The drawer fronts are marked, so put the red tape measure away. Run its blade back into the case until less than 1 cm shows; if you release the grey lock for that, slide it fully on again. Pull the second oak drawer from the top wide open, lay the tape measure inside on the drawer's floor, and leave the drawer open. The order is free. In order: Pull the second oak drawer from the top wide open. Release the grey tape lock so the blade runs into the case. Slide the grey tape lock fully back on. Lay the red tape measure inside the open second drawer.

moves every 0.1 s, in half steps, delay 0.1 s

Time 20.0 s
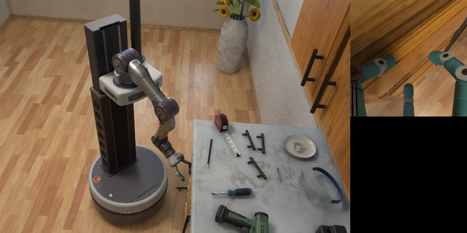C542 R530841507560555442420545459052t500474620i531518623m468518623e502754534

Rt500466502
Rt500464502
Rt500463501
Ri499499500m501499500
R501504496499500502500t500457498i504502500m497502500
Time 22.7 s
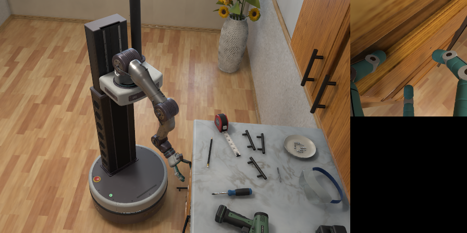C542 R530841507561552441422549461066t500461623i535520623m466520623e502755534

R496510495501496512500t500503500i496498499m504498499
R495512495501496512500t500513498i485491496m515492496
R493514496501498512500t500521495i476486491m524486491
R491514496t500522495i478487492m522487492
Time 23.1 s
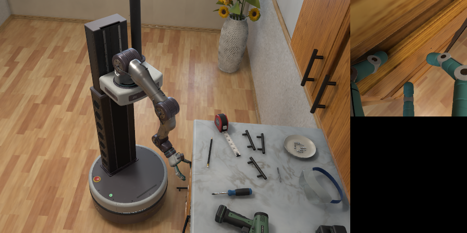C542 R531840507560555442421546460048t500463622i524514622m476514621e503754533

R488516495t500501501i510506503m490506503
R486516495t500500501
R484516496
R486514495
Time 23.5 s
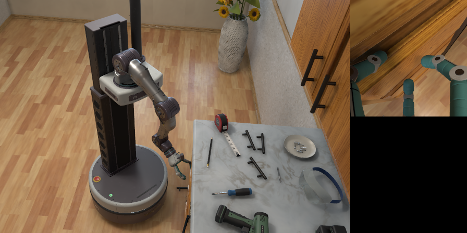C542 R530840507560555442420546461051t500462623i525514622m475514622e503753533

R486514495500500506500t500505500
R487514497t500507500
Rt500509500
R487512499t500511500
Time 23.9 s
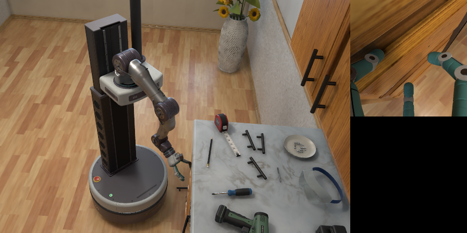C542 R529841507560555442420546461060t500458624i530517623m470517623e502754533

R487512499502500508500t500513499
R487512499t500515499
R487512499t500517498
Rt500518498
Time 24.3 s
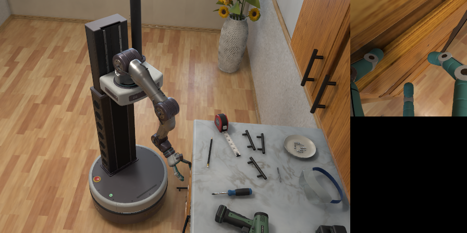C542 R529841507559556442419546462061t500457624i530517623m470517623e502753533

Rt500520497
Rt500521497
Rt500523496
Rt500524495
Rt500525495
Rt500526494
Rt500527494
Rt500528494
Rt500528493
R483514498t500529493
R481516499503500510500t500530492
R481516499
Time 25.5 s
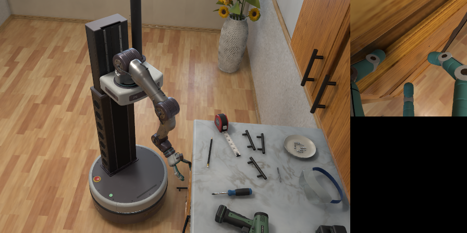C542 R529840507559556442420546462059t500460624i530517623m470517623e502753533

R481516499503500510500t500532491
R479518500503500510500
R479518500503500512500t500533490
R477518500
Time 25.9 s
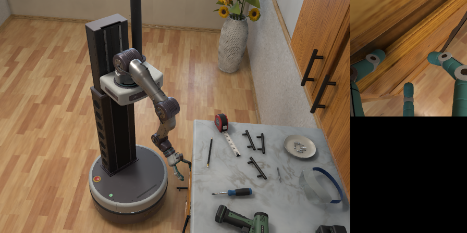C542 R529840507558557442419545463059t500460624i530517623m470517623e502752532

R477518500503500512500
Rt500533489
R481518497t500531490
R480520495503500510500
